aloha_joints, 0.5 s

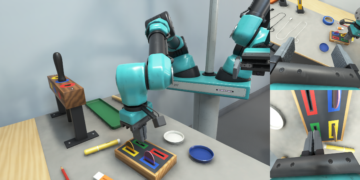R joints -16 74 50 -18 68 126, 797 -36 60, -8 2 -100, 98 -18 -8, 2. L joints -6 26 132 12 -47 154, 603 243 236, 93 -7 -36, -8 -100 0, 94. Camera 1177 225 366, -78 -55 -32, -56 83 -7
[-0.108, 0.450, 2.307, 0.211, -0.821, 2.682, 1.00, -0.283, 1.285, 0.865, -0.319, 1.181, 2.196, 0.03]

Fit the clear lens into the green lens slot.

[-0.108, 0.450, 2.307, 0.211, -0.821, 2.682, 1.00, -0.277, 1.302, 0.859, -0.322, 1.169, 2.195, 0.00]
